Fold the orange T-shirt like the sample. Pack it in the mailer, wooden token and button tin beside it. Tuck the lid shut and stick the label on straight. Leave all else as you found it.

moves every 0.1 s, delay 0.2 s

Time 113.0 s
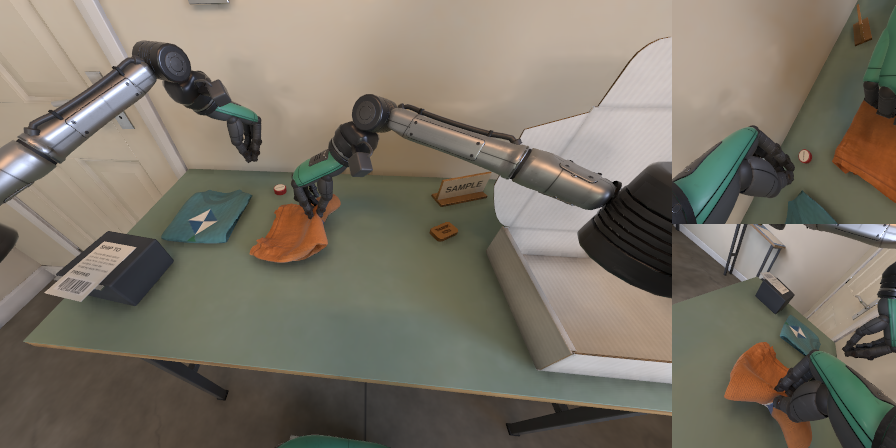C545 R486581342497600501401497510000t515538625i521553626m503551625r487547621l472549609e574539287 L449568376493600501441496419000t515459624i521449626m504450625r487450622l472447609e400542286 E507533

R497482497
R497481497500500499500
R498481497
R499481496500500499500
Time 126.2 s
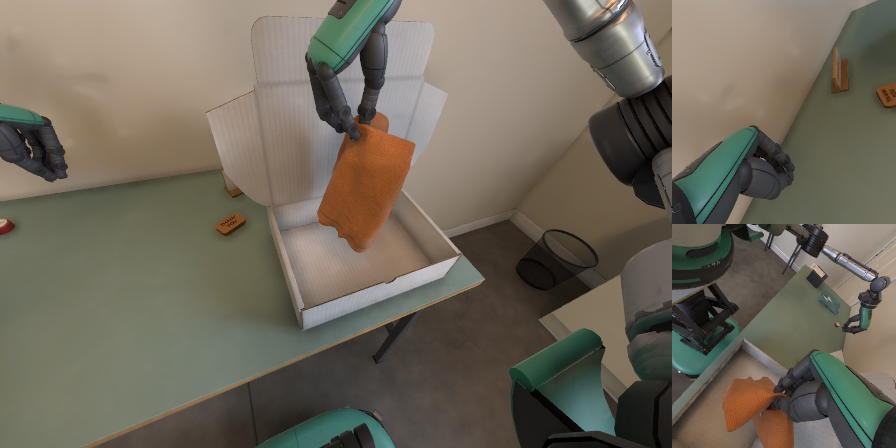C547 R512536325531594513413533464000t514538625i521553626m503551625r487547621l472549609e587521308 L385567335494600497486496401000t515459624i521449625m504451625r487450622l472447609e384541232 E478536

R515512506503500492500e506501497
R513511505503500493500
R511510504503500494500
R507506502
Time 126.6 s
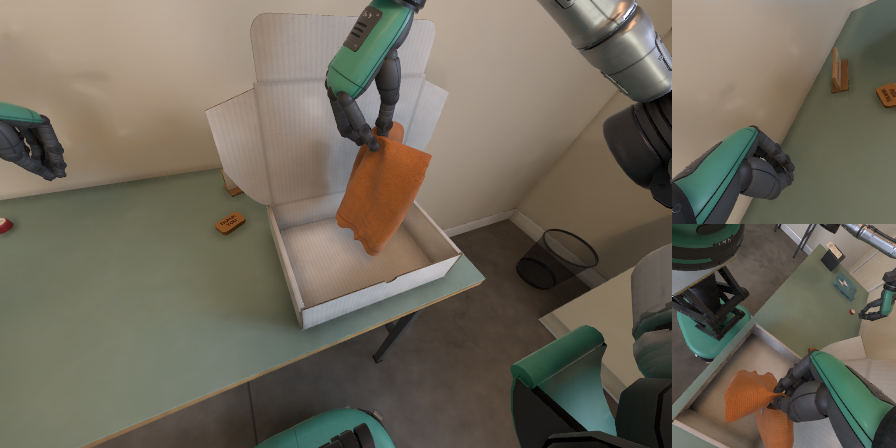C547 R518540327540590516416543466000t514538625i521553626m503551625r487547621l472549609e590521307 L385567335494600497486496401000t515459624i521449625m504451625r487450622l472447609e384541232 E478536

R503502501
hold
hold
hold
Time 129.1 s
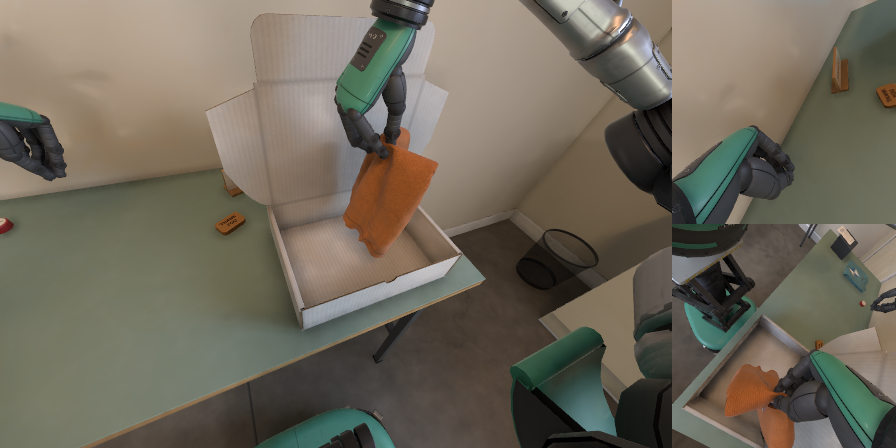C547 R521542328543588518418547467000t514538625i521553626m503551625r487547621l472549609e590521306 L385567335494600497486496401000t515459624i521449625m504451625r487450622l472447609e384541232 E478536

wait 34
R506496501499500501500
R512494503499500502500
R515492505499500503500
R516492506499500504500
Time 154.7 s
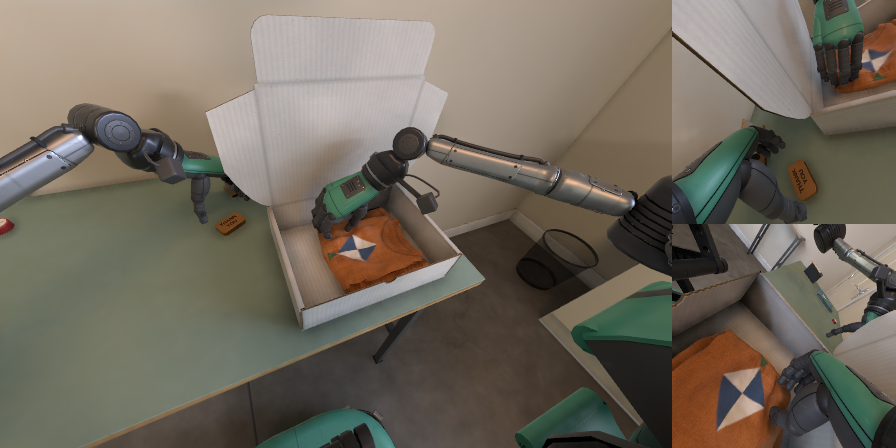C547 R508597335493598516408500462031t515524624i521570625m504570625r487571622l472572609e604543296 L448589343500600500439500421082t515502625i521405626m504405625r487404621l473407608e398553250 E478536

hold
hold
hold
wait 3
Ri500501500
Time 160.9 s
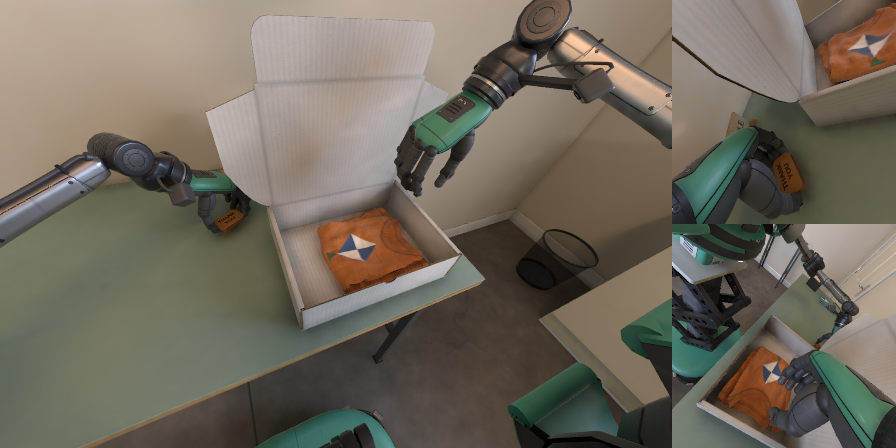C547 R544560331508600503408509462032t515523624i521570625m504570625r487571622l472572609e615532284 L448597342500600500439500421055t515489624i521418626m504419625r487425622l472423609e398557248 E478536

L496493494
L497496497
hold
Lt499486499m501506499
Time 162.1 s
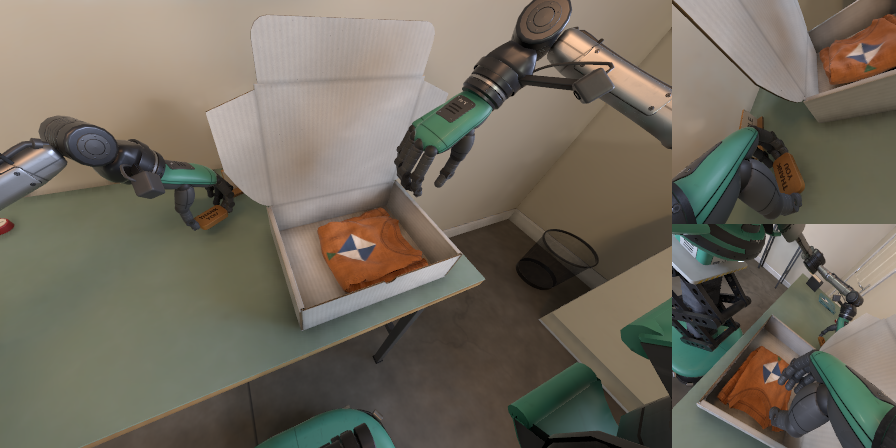C547 R544560331508600503408509462032t515523624i521570625m504570625r487571622l472572609e615532284 L440588336500600500441500419055t514489624i521419626m504419625r487425622l472423609e392554242 E478536

L489483484499497500500
L493484483499497500500
L498485483500496500500
L503486483500495500500
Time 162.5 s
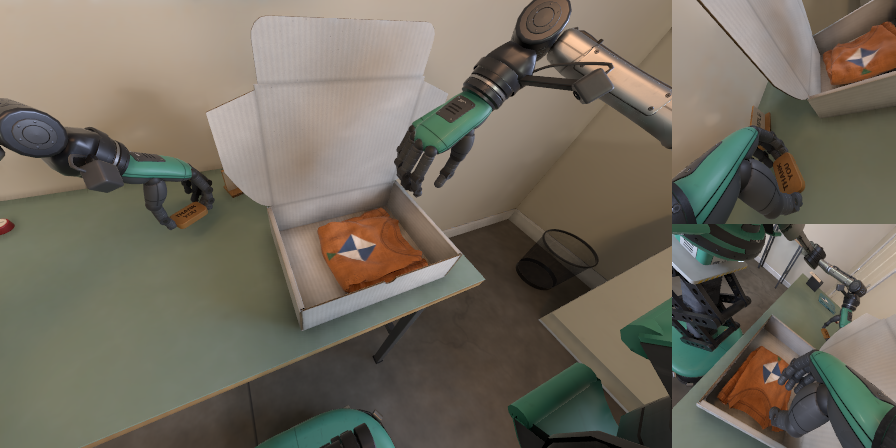C547 R544560332508600503408509462032t515523624i521570625m504570625r487571622l472572609e615532284 L436582330500600500444500417055t515489625i521419626m504419625r487425622l472423609e387550235 E478536

L509487479500493500500
L513487475499491500500
L517487472499490500500
L519489472500490500500
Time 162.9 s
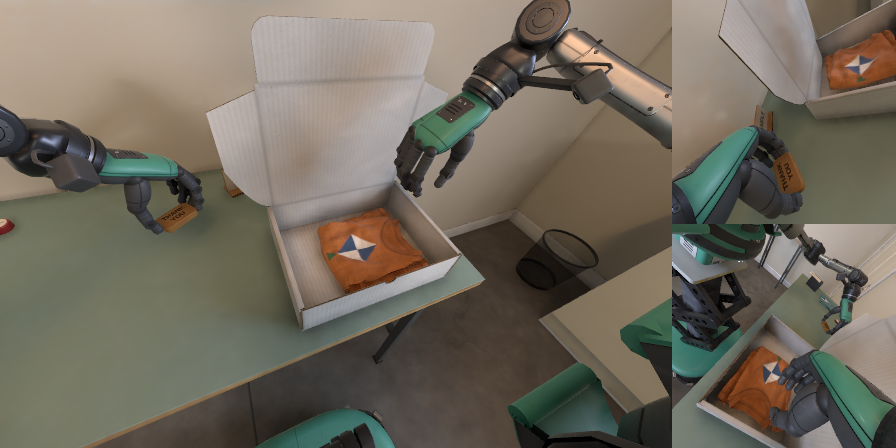C547 R544560332508600503408509462032t515523624i521570625m504570625r487571622l472572609e615532284 L438576322500600501451500413055t515489625i521419626m504419625r487425622l472423609e384548230 E478536

L519493476500490500500
L520496481499490500500
L523498488499491501500
L528499494499492502500e508497522
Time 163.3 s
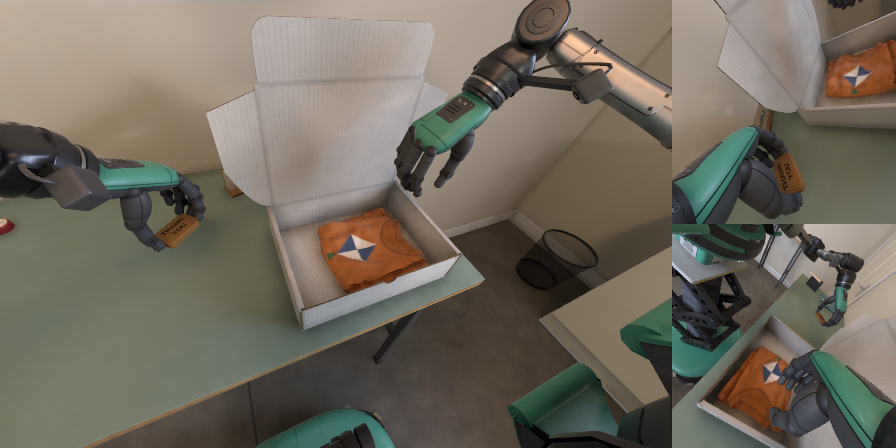C547 R544560332508600503408509462032t515523624i521570625m504570625r487571622l472572609e615532284 L445573311500600500465500406055t515489625i521419626m504419625r487425622l472423609e383547227 E478536

L533500499499492502500
L537500502499492502500
R501499500 L538499505499492502500
L538499507500493503500
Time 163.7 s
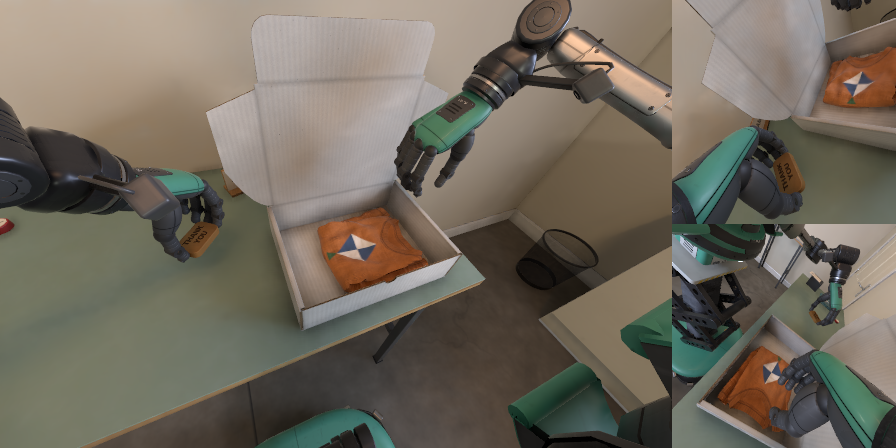C547 R544560331508600503408509462032t515523624i521570625m504570625r487571622l472572609e615532284 L457572309498600499477499403055t515489625i521419626m504419625r487425622l472423609e388547238 E478536

L535500509500493503500
L533501512500494502500
L532501514500494502500
L533503515500494502500e532494529
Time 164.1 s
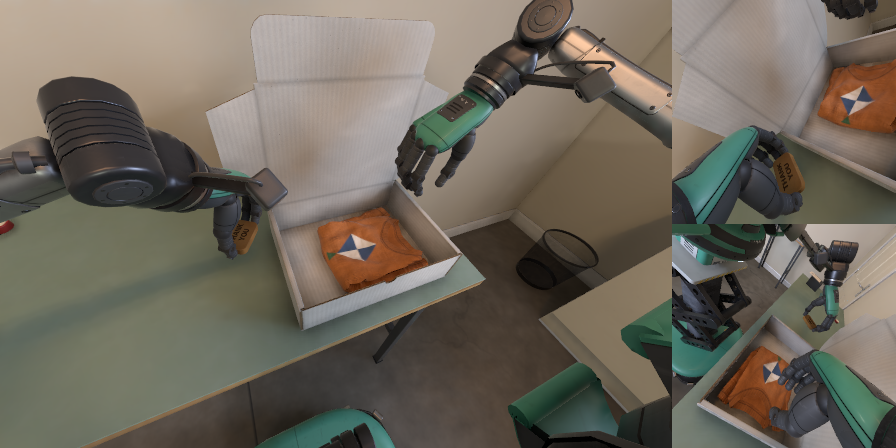C547 R544560331508600503408509462032t515523624i521570625m504570625r487571622l472572609e615532284 L472572312494600498487497401055t515489625i521419626m504419625r487425622l472423609e399546254 E478536

L531505515500495502500
L528505514500495502500
L522506511500495502500
L517507509500495502500
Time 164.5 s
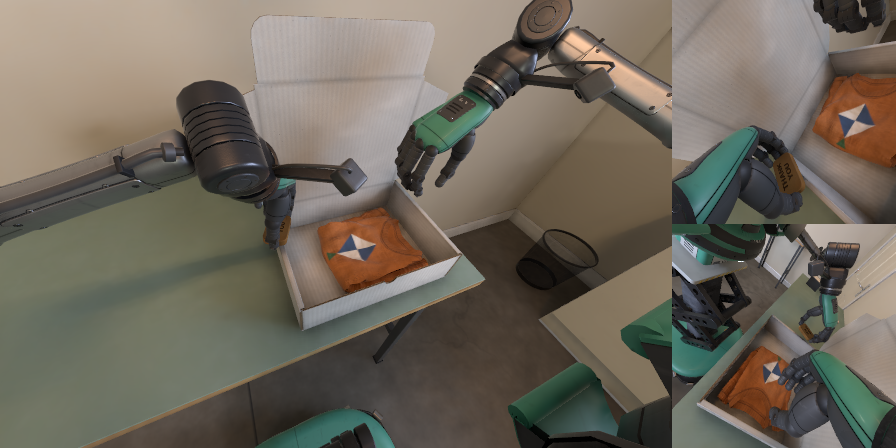C547 R544560332508600503408509462032t515523624i521570625m504570625r487571622l472572609e615532284 L485574319492600497495496400055t515489625i521419626m504419625r487425622l472423609e412545265 E478536

L511511506t502485499
L507515504500498501500
L505520503
L504522502500498500500
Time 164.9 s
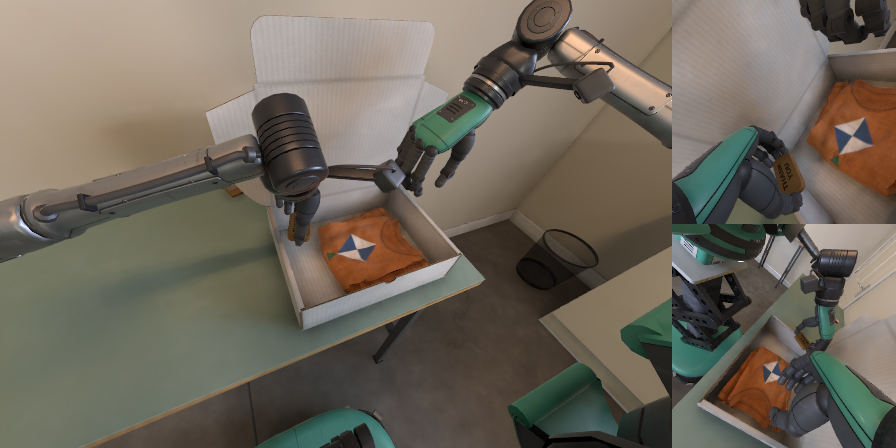C547 R544560332508600503408509462032t515523624i521570625m504570625r487571622l472572609e615532284 L492578322490599496501496400055t516489625i521419626m504419625r487425622l472423609e419546268 E478536

L503524501
L502522501501499501500e502506500
L501514500501499501500
L500504500
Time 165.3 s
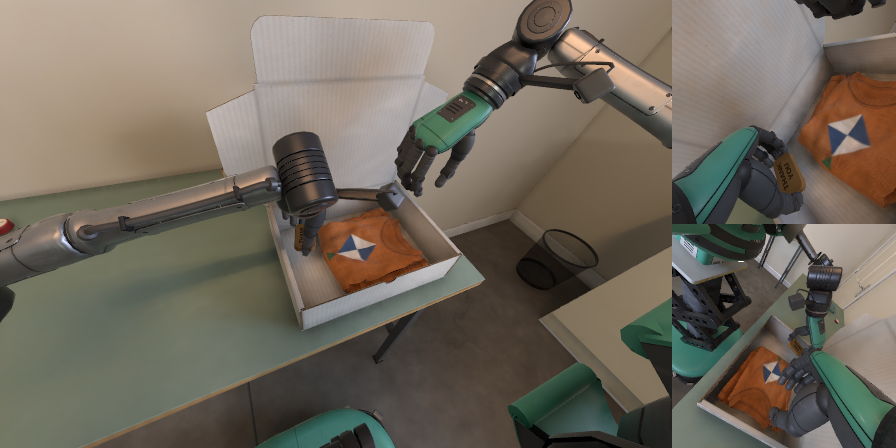C547 R544560332508600503408509462032t515523624i521570625m504570625r487571622l472572609e615532284 L493587323489599495503495400055t516489625i521419626m504419625r487425622l472423609e421550268 E478536

hold
hold
L499504501
L499508502
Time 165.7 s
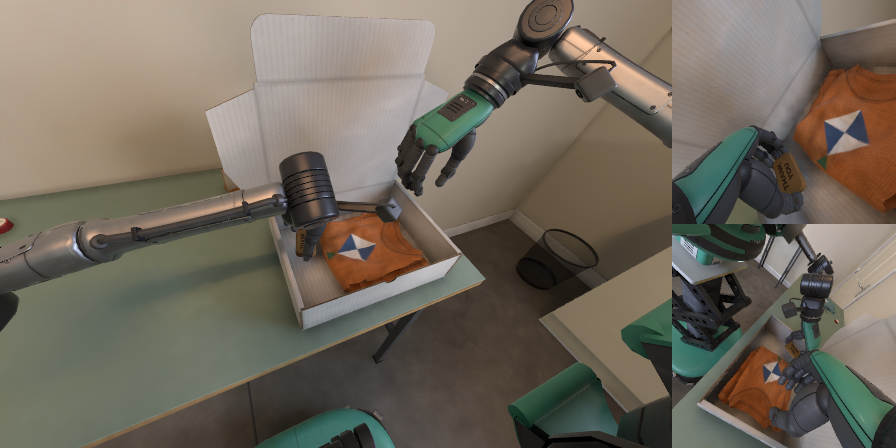C547 R544560331508600503408509462032t515523624i521570625m504570625r487571622l472572609e615532284 L493590323489599496504496400055t516489625i521419626m504419625r487425622l472423609e421550268 E478536

L499511503
L499512503
L499513502
L499513501
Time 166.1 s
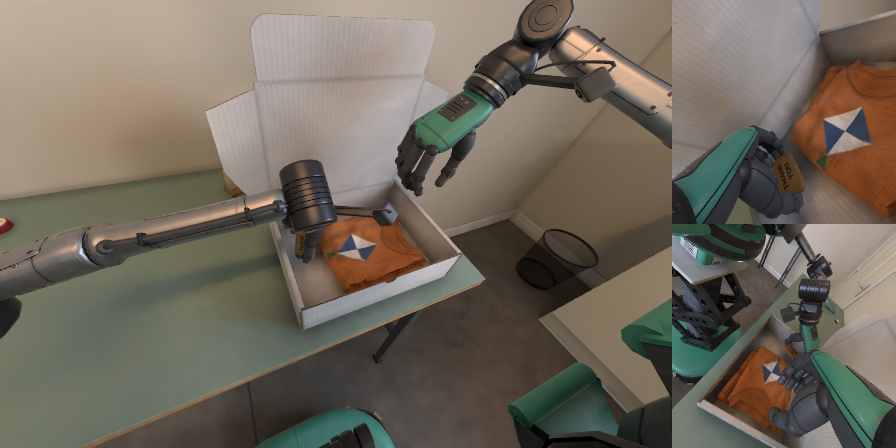C547 R544560331508600503408509462032t515523624i521570625m504570625r487571622l472572609e615532284 L493594324489599496504496400055t516489625i521419626m504419625r487425622l472423609e421552268 E478536

L499511501
L500509501t500485498
L500506500
hold
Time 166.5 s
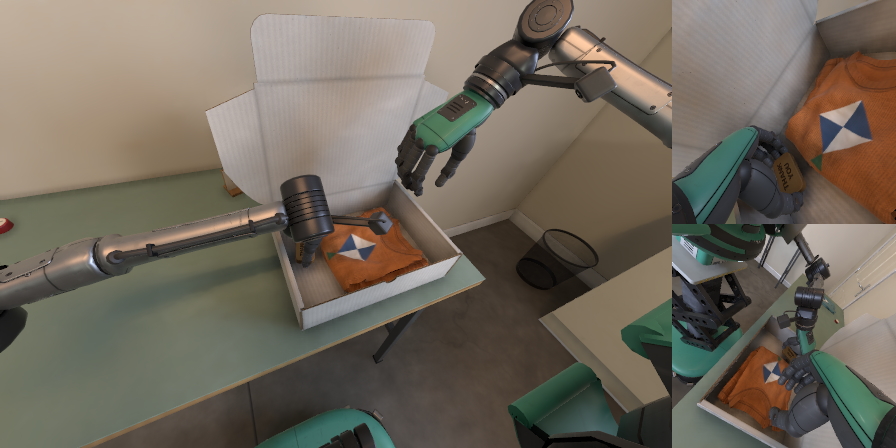C547 R544560331508600503408509462032t515523624i521570625m504570625r487571622l472572609e615532284 L492599325488599496504496400055t516489625i521419626m504419625r487425622l472423609e421554267 E478536

hold
L500499500
Lt500489499i500506499m500505499
Lt500496500i500502500m500502500
Lt500501500i500499500m500499500r500499500l500499500
Lt500501500i500499500m500498500r500498500l500498500
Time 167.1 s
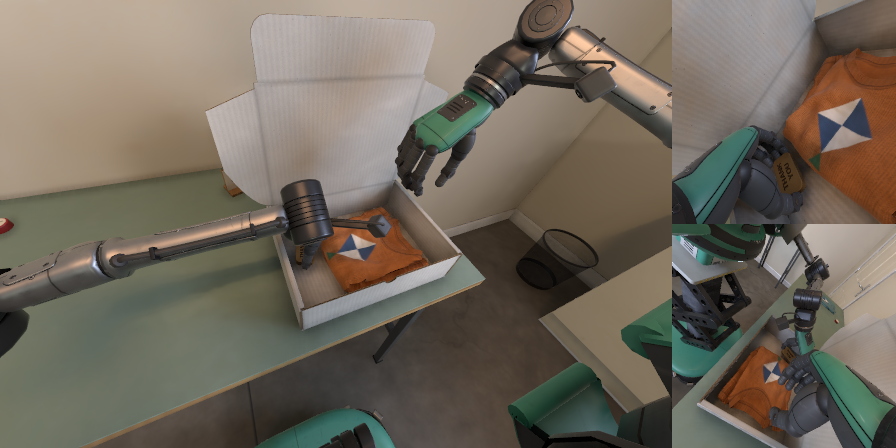C547 R544560331508600503408509462032t515523624i521570625m504570625r487571622l472572609e615532284 L492599325488599496504496400055t516489624i521419625m504419625r487425622l472423609e421554267 E478536

Lt500502500i500498500m500498500r500497500l500497500
Lt500502500i500498500m500497500r500497500l500497500
Lt500505500i500495500m500495500r500493500l500493500
Li500495500m500494500r500488500l500489499
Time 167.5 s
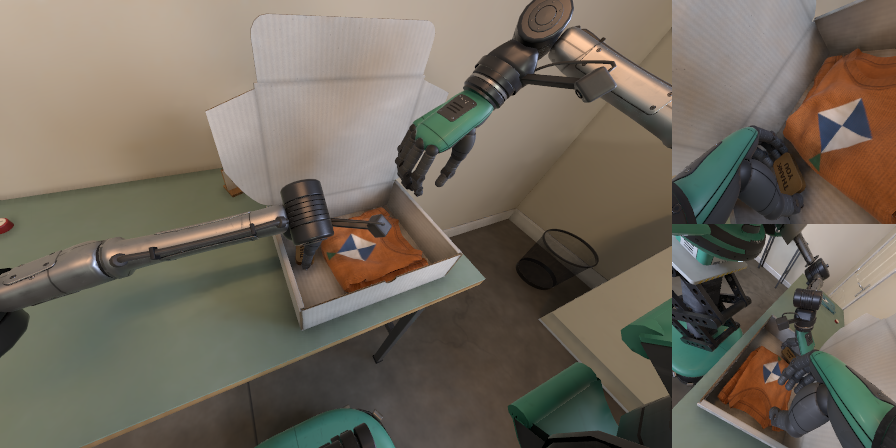C547 R544560331508600503408509462032t515523624i521570625m504570625r487571622l472572609e615532284 L492599325488599496504496400060t516491624i521416625m504417625r487423622l472421609e421554267 E478536

hold
hold
Ll500498500
Lt499500500
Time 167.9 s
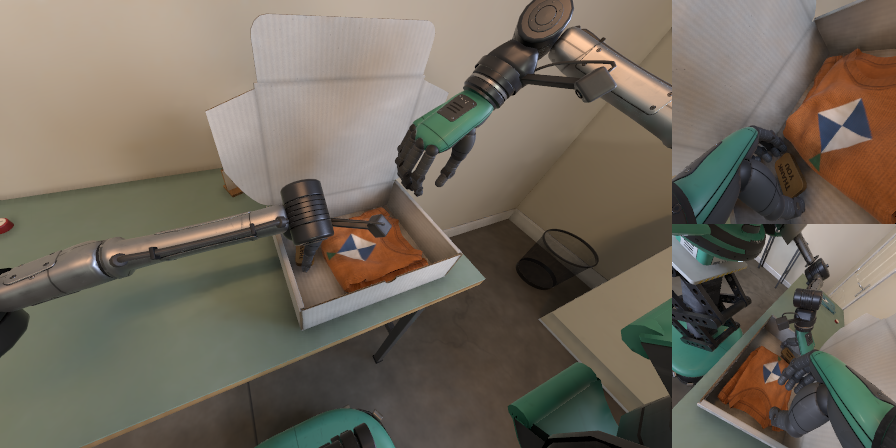C547 R544560331508600503408509462032t515523624i521570625m504570625r487571622l472572609e615532284 L492599325488599496504496400069t516496624i521411625m504411625r487411622l472410609e421554267 E478536

hold
hold
L500498500
L500492500
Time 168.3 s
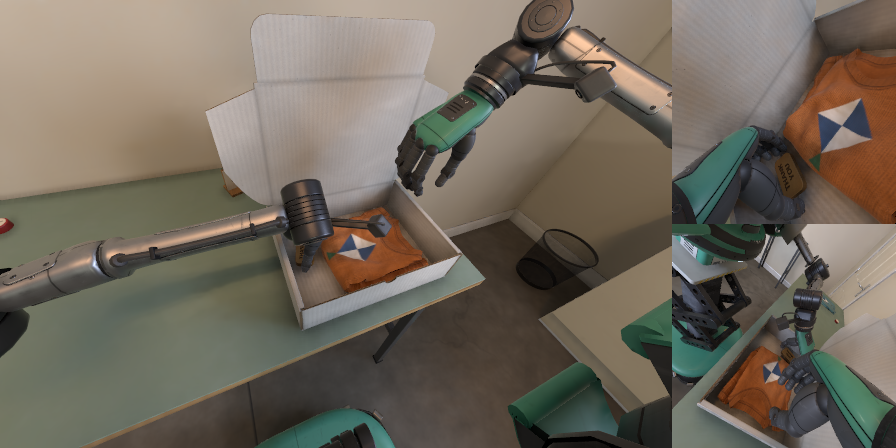C547 R544560331508600503408509462032t515523624i521570625m504570625r487571622l472572609e615532284 L492599325488599496504496400070t515496624i521411625m504411625r487410622l472409609e421554267 E478536

L500484500
L500478499
L501474499e499487503
L500473498500501499500e498486503
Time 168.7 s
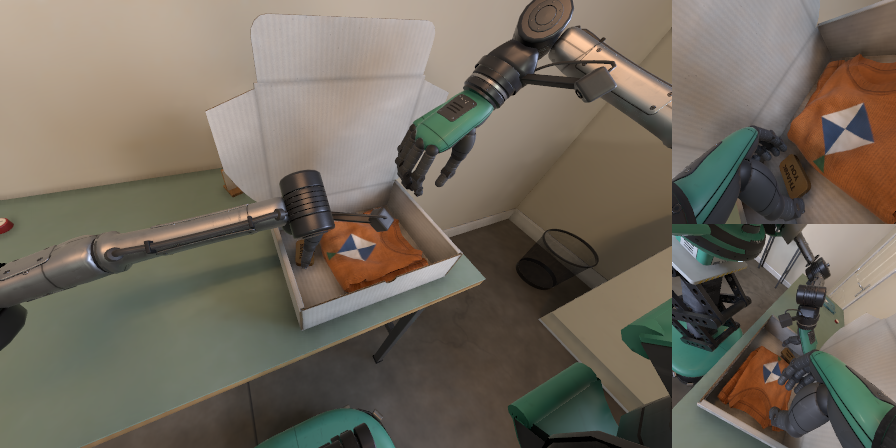C547 R544560331508600503408509462032t515523624i521570625m504570625r487571622l472572609e615532284 L492594325489599496504496400070t515496624i521411625m504411625r487410622l472409609e421552267 E478536

L500472497
L499473495500501498500
L499473495500502498500
L498477494
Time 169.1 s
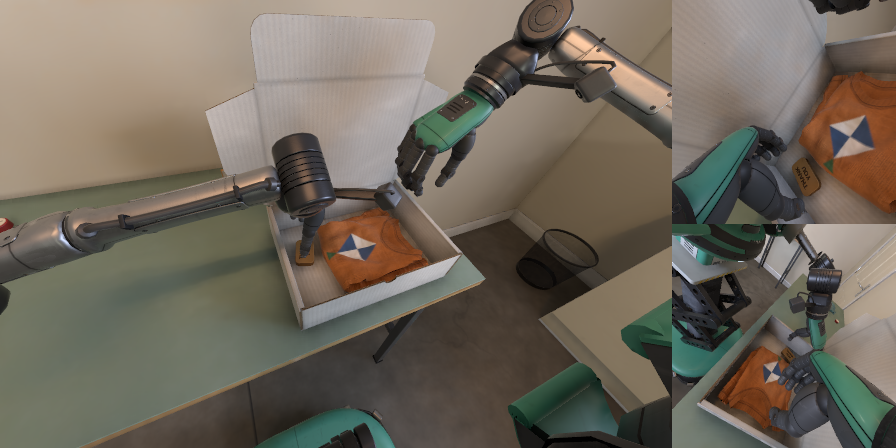C547 R544559331508600503408509462032t515523624i521570625m504570625r487571622l472572609e615532284 L493582324490599496503497400070t515496624i521411625m504411625r487410622l472409609e420547268 E478536

L498481494500501499500
L499488496
hold
hold
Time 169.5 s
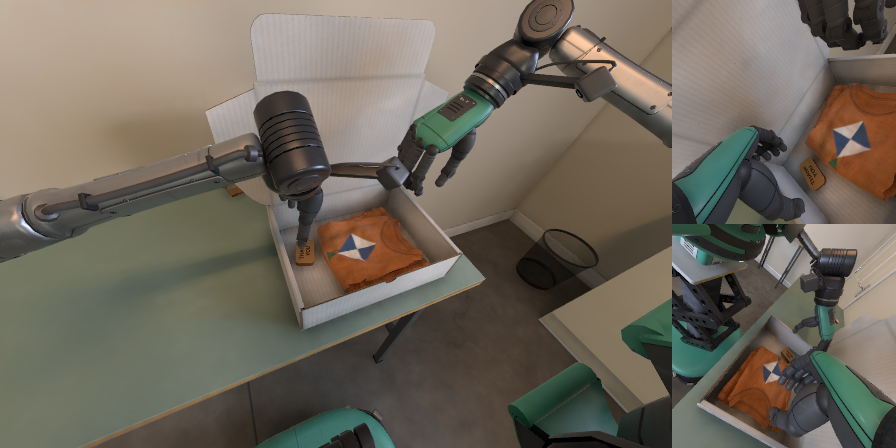C547 R544559331508600503408509462032t515523624i521570625m504570625r487571622l472572609e615532284 L492575322492600497501497400070t515496624i521411625m504411625r487410622l472409609e418545268 E478536

hold
L490497496t500495500i500505500m500505500r500505500l500505501
L480495492501500499500
L473494489501499498500t500495500m500505500r500505500e474499484
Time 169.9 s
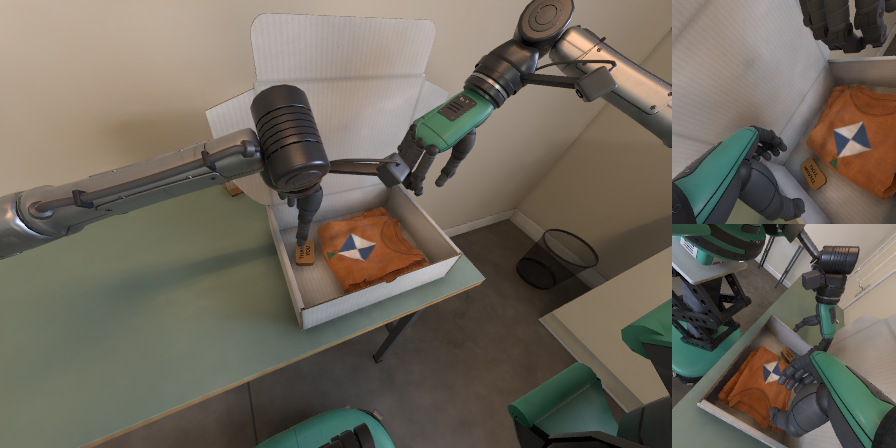C548 R544560331508600503408509462032t515523624i521570625m504570625r487571622l472572609e615532284 L491574321492600497501497400068t515495624i521412625m504411626r487411622l472410609e417545267 E478536

L471494488m500501500
L470493488500499499500t500493500i500504500m500502500
L469494487500499498500t500499500i500501500m500501500
L468494487500499498500
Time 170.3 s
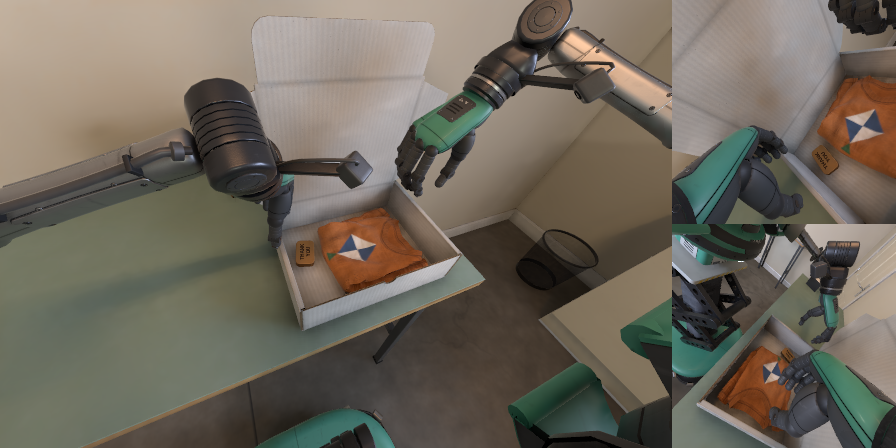C547 R544560332508600503408509462032t515523624i521570625m504570625r487571622l472572609e615532284 L478572316494600498502498400056t515488624i521418625m504416626r487416622l472414610e406545260 E478536

L466494487501498498500
L465495487
L464497488500497499500e475497470
L462497491500496500500
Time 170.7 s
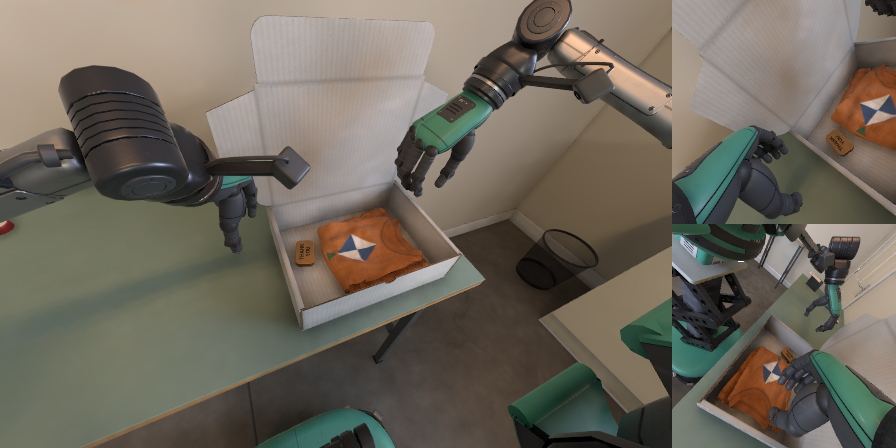C547 R544560332508600503408509462032t515523624i521570625m504570625r487571622l472572609e615532284 L465570311497600499504499400057t515489624i521417625m504417626r487416622l472414610e395546249 E478536

L460497494500496500500
L457497498500496499500
L455497501500496499500
L453497504500496499500
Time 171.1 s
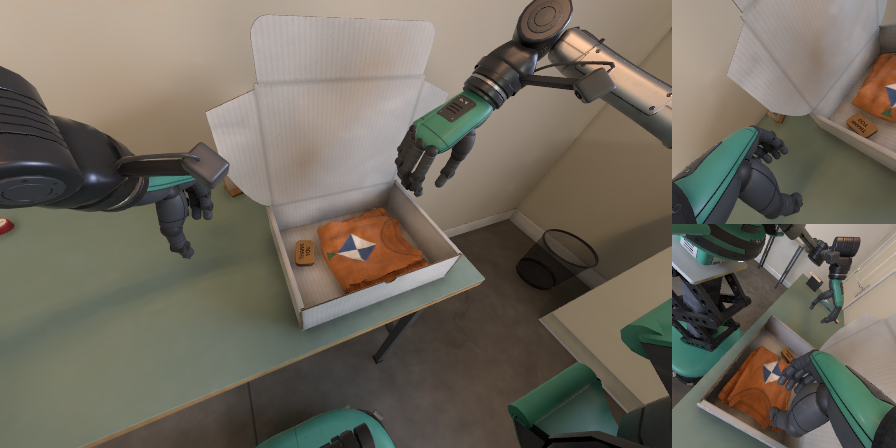C547 R544560331508600503408509462032t515523624i521570625m504570625r487571622l472572609e615532284 L449569308498600499509500400057t515490624i521417625m504417626r487416622l472414610e386545236 E478536

L453498506500496500500
L453499507500496500500
L452498508500495499500
L452498508501495499500e493493478
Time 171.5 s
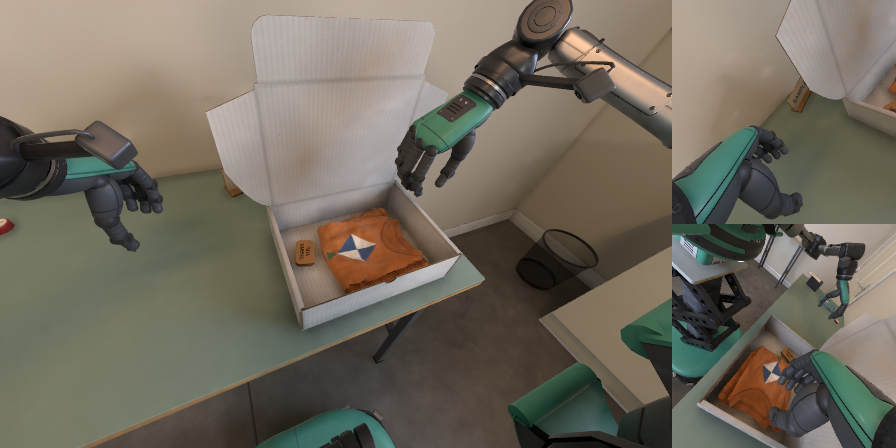C547 R544560331508600503408509462032t515523624i521570625m504570625r487571622l472572609e615532284 L430568311499600499515499401057t515490624i521417625m504417626r487416622l472414610e381544224 E478536

L452499508501496500500
L453500507500496500500
L453500507500495500500
L453502507500495500500
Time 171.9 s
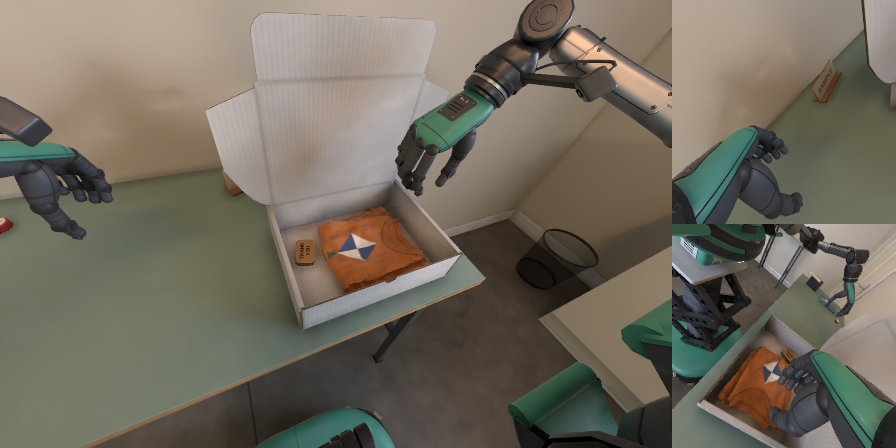C548 R544559331508600503408509462032t515523624i521570625m504570625r487571622l472572609e615532284 L410567314500600500521500402057t515490624i521417625m504417626r487416622l472414610e379541216 E478536

L454504508501495500500
L454505509501495500500
L454506510500495501500
L455506511500495501500
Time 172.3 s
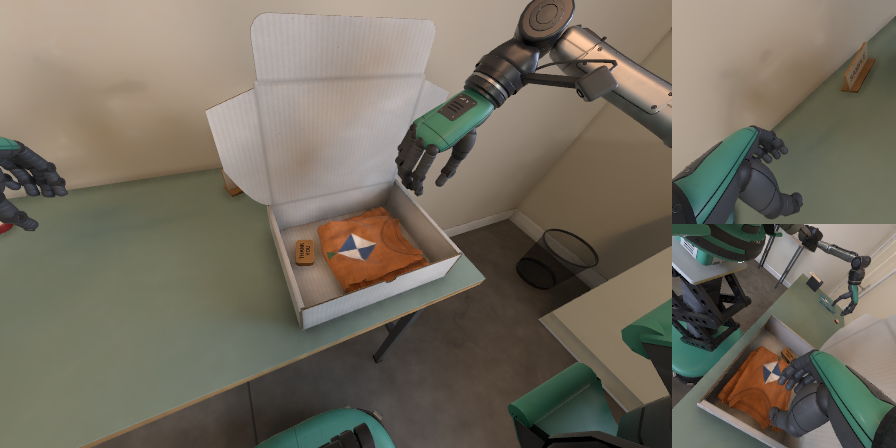C548 R544559331508600503408509462032t515523624i521570625m504570625r487571622l472572609e615532284 L390568317501600500528500404057t515490624i521417625m504417626r487416622l472414610e379542213 E478536

L456507511500495501500
L457508510500495500500
L459509510501495500500e502499509
L461509510501495501500
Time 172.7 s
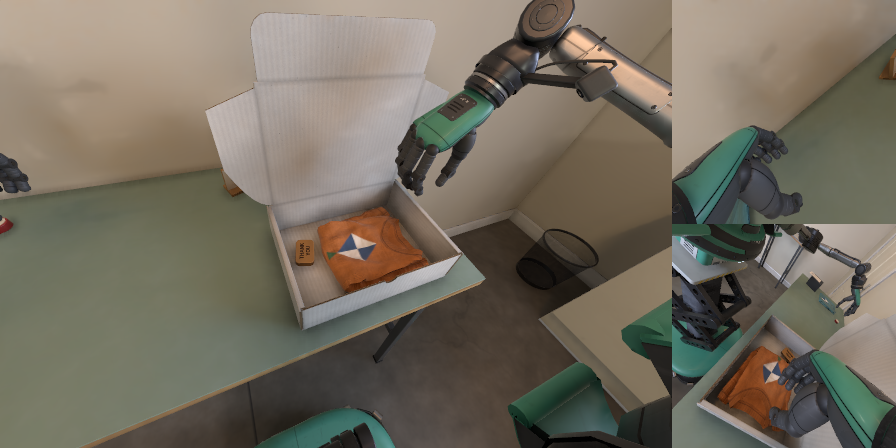C548 R544559331508600503408509462032t515523624i521570625m504570625r487571622l472572609e615532284 L372571321501600499535499406057t515490624i521417625m504417626r487416622l472414610e379543216 E478536

L464509511501496501500
L467511510500496501500
L468511510500496501500
L470512509500497501500
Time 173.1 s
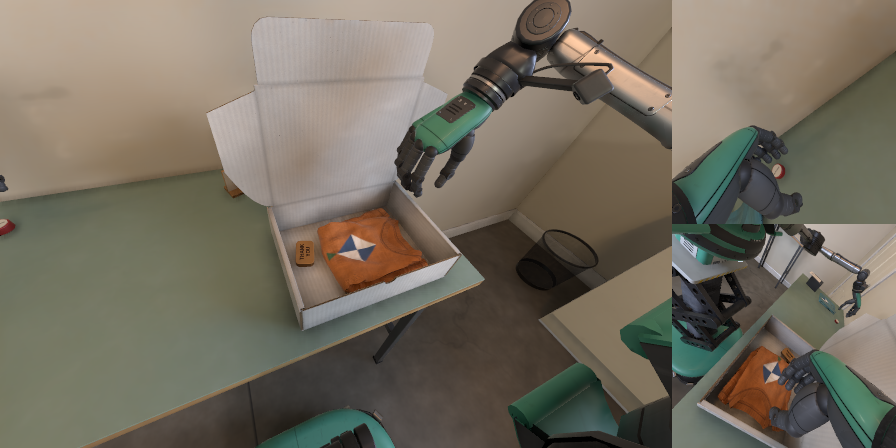C547 R544560332508600503408509462032t515523624i521570625m504570625r487571622l472572609e615532284 L356576326501600500540500409057t515490624i521417625m504417626r487416622l472414610e381544222 E478536

L473514509501497501500
L476517508
L478520508500498500500
L479521508
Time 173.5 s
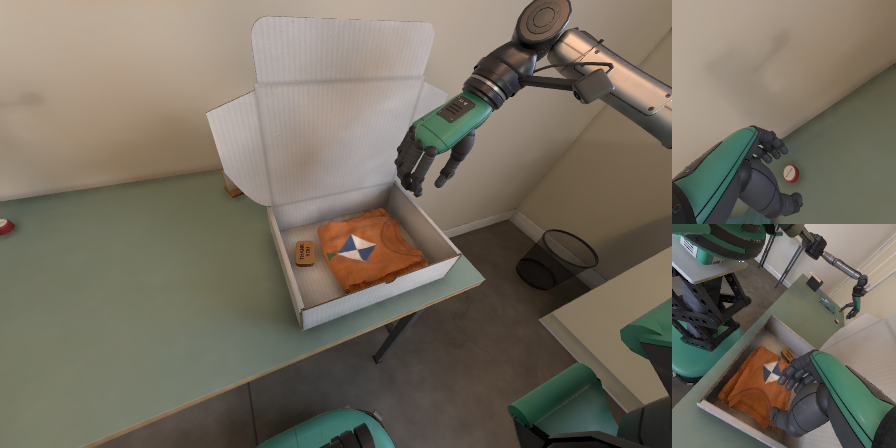C547 R544560332508600503408509462032t515523624i521570625m504570625r487571622l472572609e615532284 L345582329500600500544500410057t515490624i521417625m504417626r487416622l472414610e383545229 E478536

L482518507500499501500
L489511504501499501500
hold
hold
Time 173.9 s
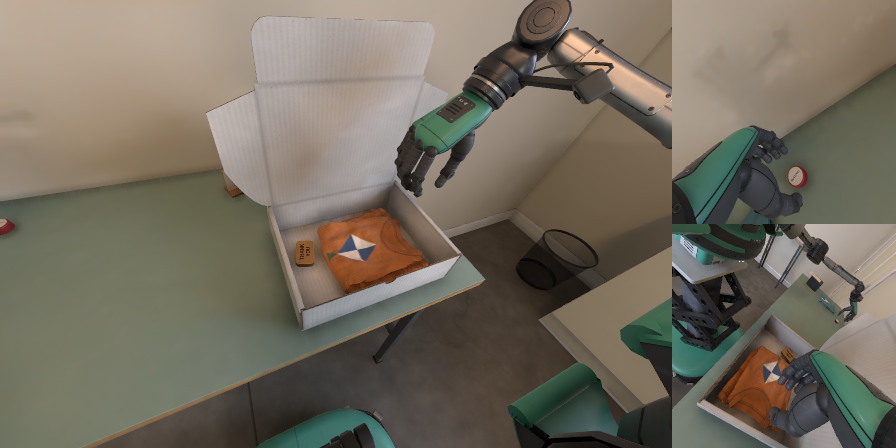C547 R544560332508600503408509462032t515523624i521570625m504570625r487571622l472572609e615532284 L338590332500600500545500411057t515490624i521417625m504417626r487416622l472414610e386546235 E478536

L500499500
hold
hold
L500504500
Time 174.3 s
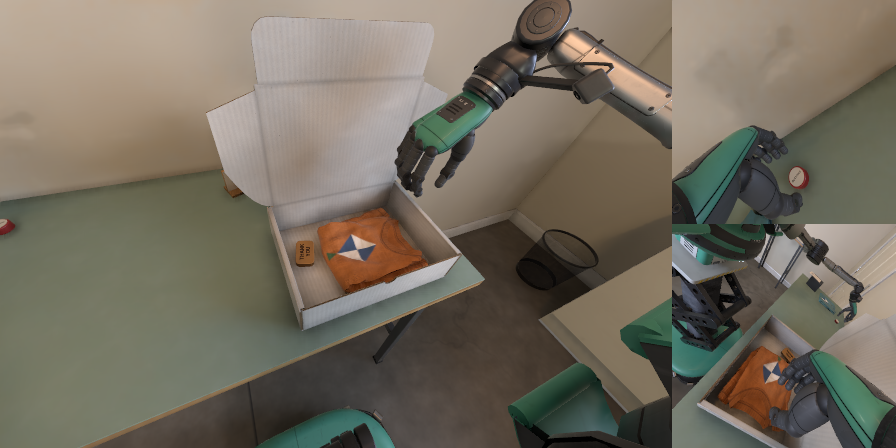C547 R544560332508600503408509462032t515523624i521570625m504570625r487571622l472572609e615532284 L337590332500600500546500411057t515490624i521417625m504417626r487416622l472414610e386546236 E478536

L500509499
L501513499
L501514500
L500515500
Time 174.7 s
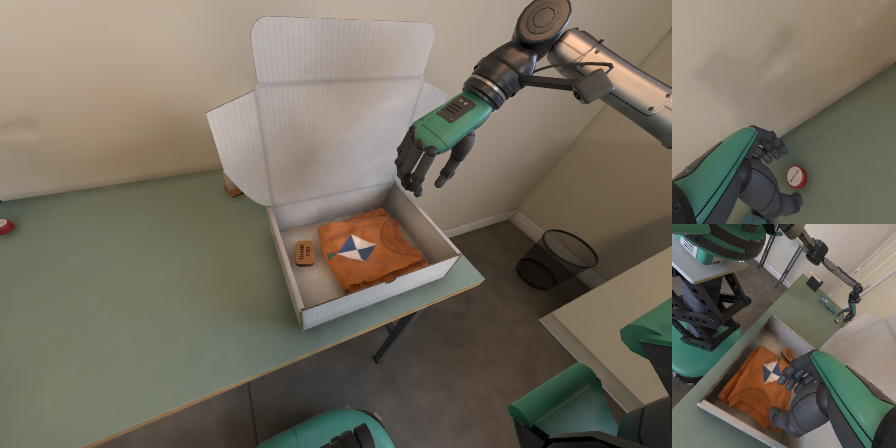C547 R544560332508600503408509462032t515523624i521570625m504570625r487571622l472572609e615532284 L337593332500600500546500411057t515490624i521417625m504417626r487416622l472414610e386548235 E478536

L500515500
L501514499
L501512499
hold
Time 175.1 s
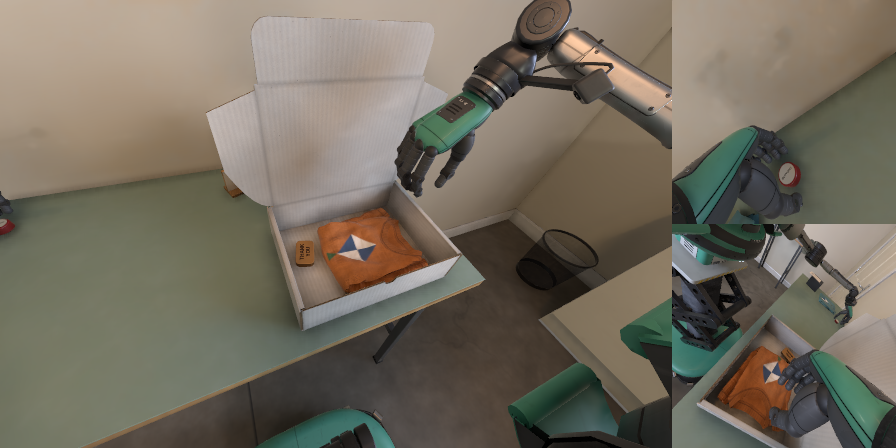C547 R544560332508600503408509462032t515523624i521570625m504570625r487571622l472572609e615532284 L338599332500600500546500411057t515490624i521417625m504417626r487416622l472414610e387550236 E478536

L500502500
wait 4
L500501500m499500500
hold
L500501499
Lm500499500
hold
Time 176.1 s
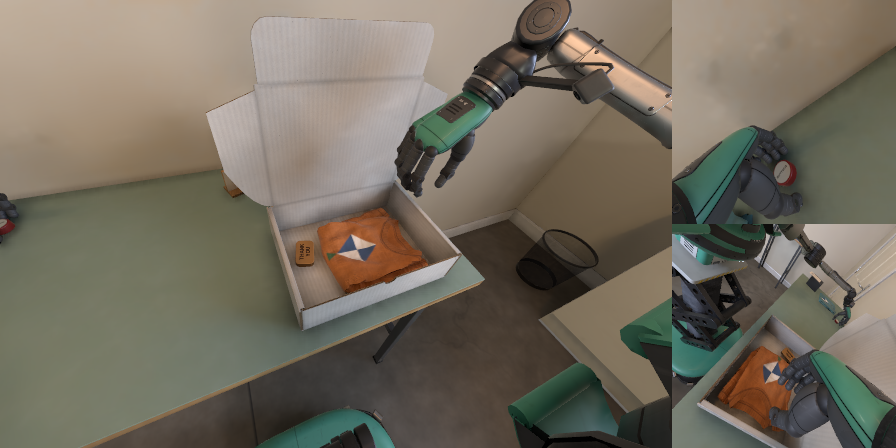C547 R544560332508600503408509462032t515523624i521570625m504570625r487571622l472572609e615532284 L337601332500600500546500411057t515490624i521417625m504417625r487416622l472414610e387551236 E478536

Lt500497500i500503500m500503500r500503500l500502500
Lt500492500i500508500m500508500r500508500l500507500
Lt500488500i500512500m500512500r500512500l500511500
Lt500489500i500512500m500512500r500512500l500510499
Lt500490500i500511500m500510500r500507500l500510499
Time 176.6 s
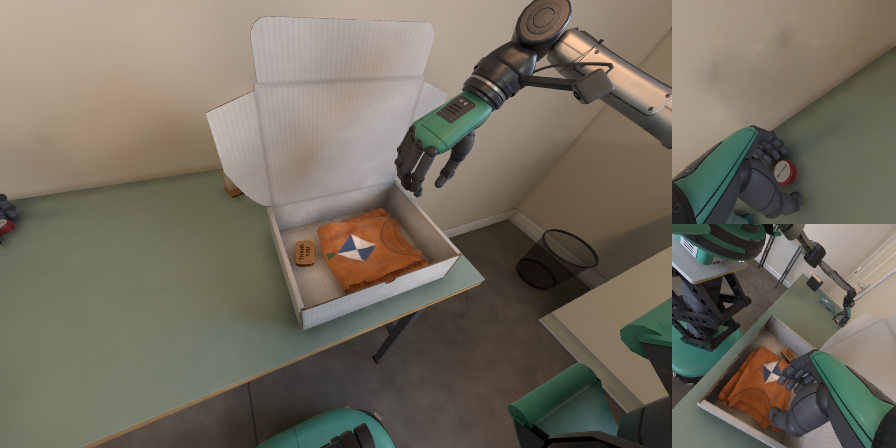C547 R544560332508600503408509462032t515523624i521570625m504570625r487571622l472572609e615532284 L337601332500600501546501411049t515485624i521421626m504421625r487421622l472419610e387551235 E478536

Lt500497499i500503499m500501499r500505500
Lt501491498i499505499m500502499r500505500l500505500
Lt501487497i499505499m500503499
Lm500505499
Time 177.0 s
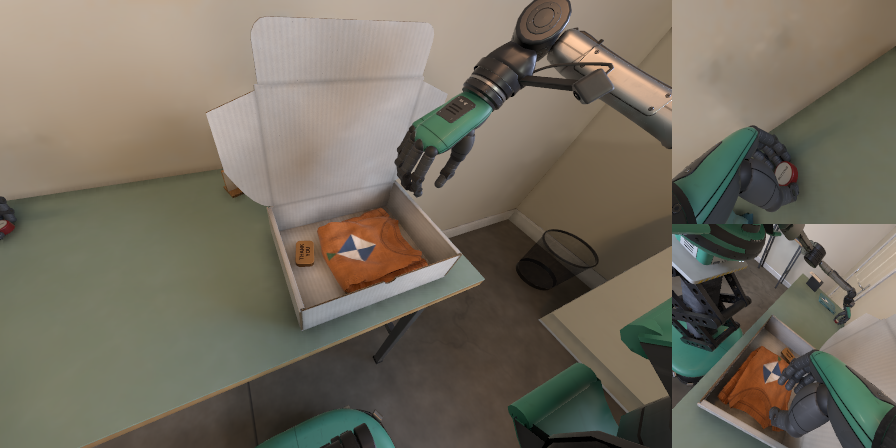C547 R544560332508600503408509462032t515523624i521570625m504570625r487571622l472572609e615532284 L337601332500600500546500411030t515476624i521431625m504430625r487432622l472431609e387551236 E478536

Li500506499m501507499r500502500l500502500
Lt500489497i500507498r500502500l500503500
Lm501507498r500502500
L500501500t500488497m500507498
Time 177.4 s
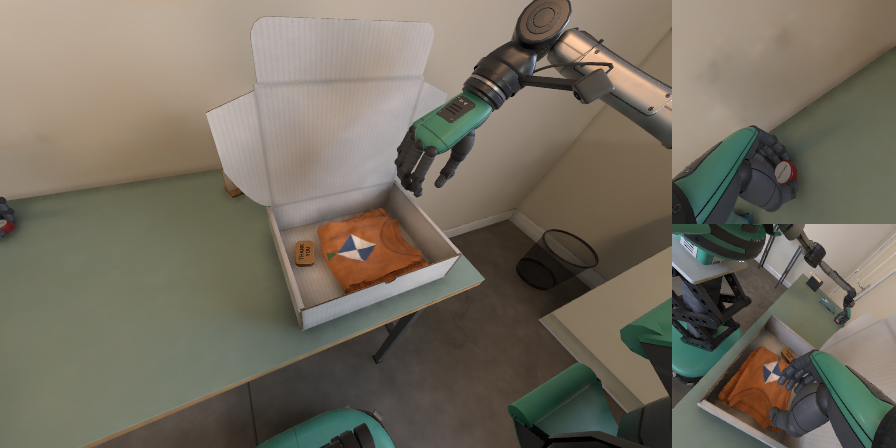C547 R544560332508600503408509462032t515523624i521570625m504570625r487571622l472572609e615532284 L337601332500600500546500411028t516474624i521432625m504430625r487435622l472433609e387551236 E478536

hold
hold
hold
hold
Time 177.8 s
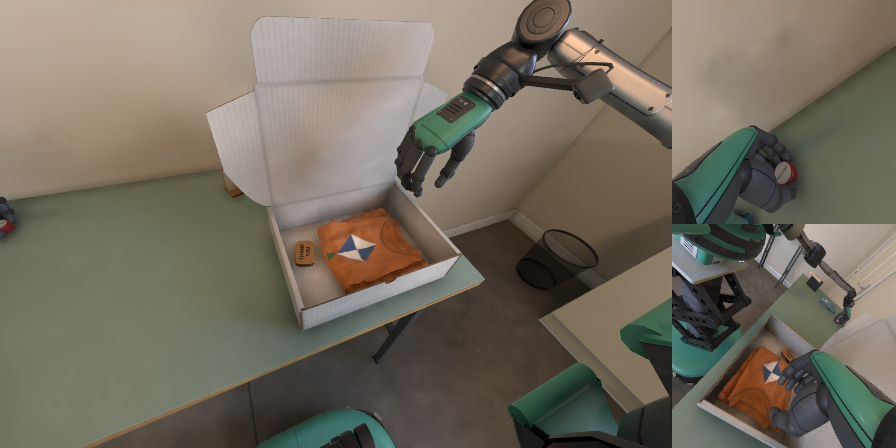C547 R544560332508600503408509462032t515523624i521570625m504570625r487571622l472572609e615532284 L337601332500600500546500411027t515474624i521433625m504431625r487437622l472435609e387551236 E478536

hold
L500498500
L500495500
L500492500t500490498i500504500
L500491500t499492499i500503500m501505499
L501491499
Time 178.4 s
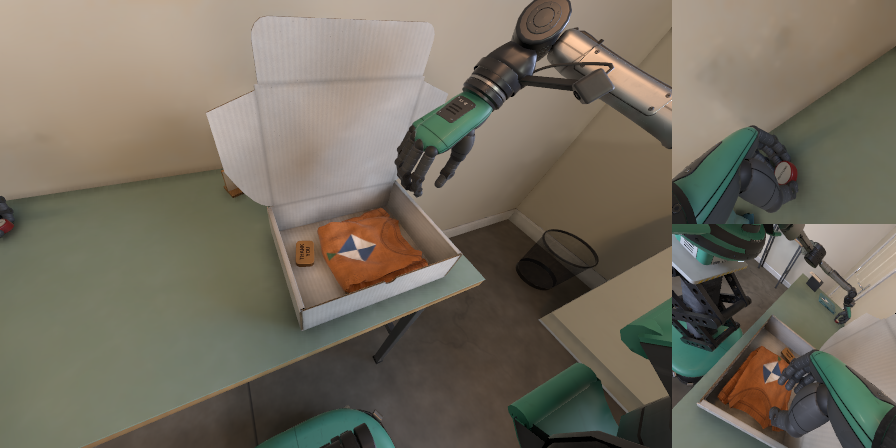C547 R544560332508600503408509462032t515523624i521570625m504570625r487571622l472572609e615532284 L338599332500600500546500411028t515474624i521433625m504431625r487437622l472435609e387550235 E478536

L502491499
L503492499
L503493499t500492498
Lt500493498i500503499
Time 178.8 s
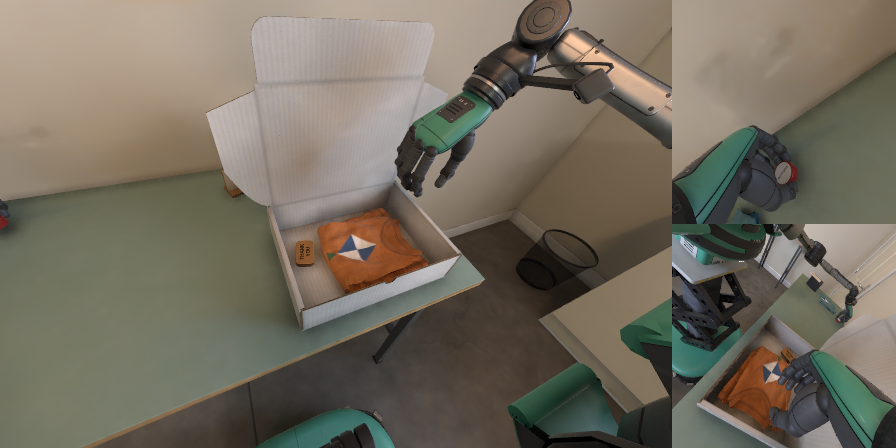C547 R544560332508600503408509462032t515523624i521570625m504570625r487571622l472572609e615532284 L338596331500600500546500411028t515475624i521432625m504430626r487437622l472435609e386549234 E478536

L501498499i500502499m500505498
hold
Lt500492498i499503499
L501499500t501491498m500505498e498496499
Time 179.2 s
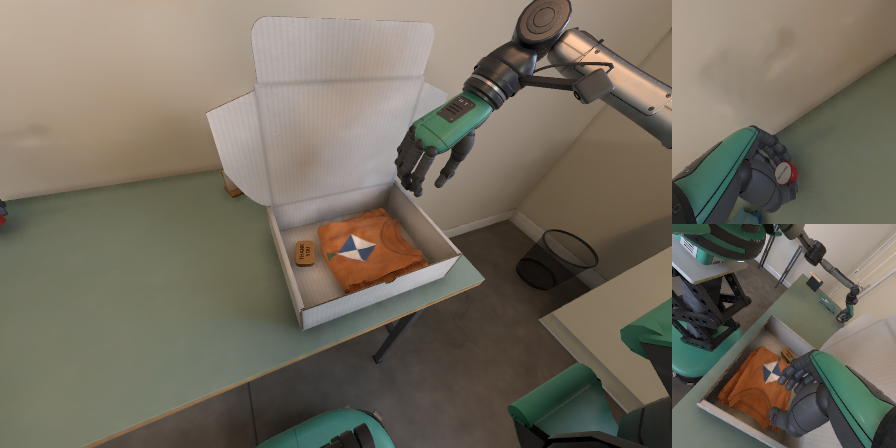C547 R544560332508600503408509462032t515523624i521570625m504570625r487571622l472572609e615532284 L339595331500600500546500411028t515475624i522433625m504431625r487437622l472435609e386549234 E478536

L507493498500501500500
L513487496500502500500
L518483494500503500500
L521482493500504500500
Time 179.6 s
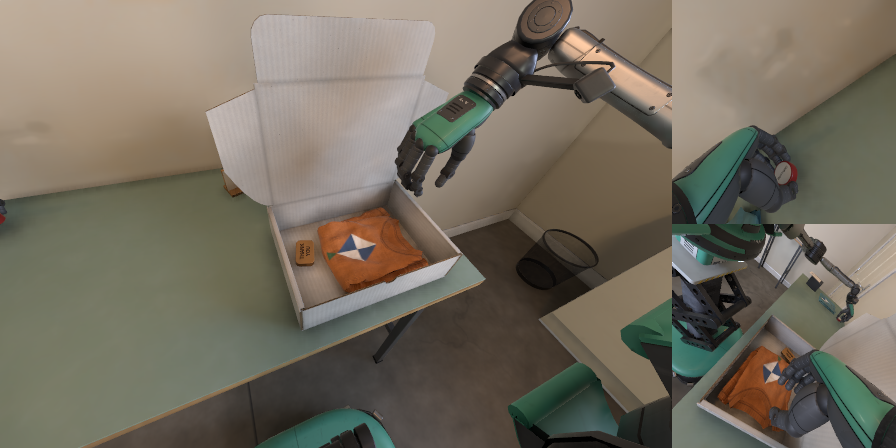C547 R544560331508600503408509462032t515523624i521570625m504570625r487571622l472572609e615532284 L341592330500600500545500410028t515475624i521432625m504431625r487437622l472435609e384547231 E478536

L523481493500504500500t500490498m500506499
L524482493500504499500t500489498i500504500
L525483493499504499500t500487497i500505499
L527484492499504499500i500506499m501507498
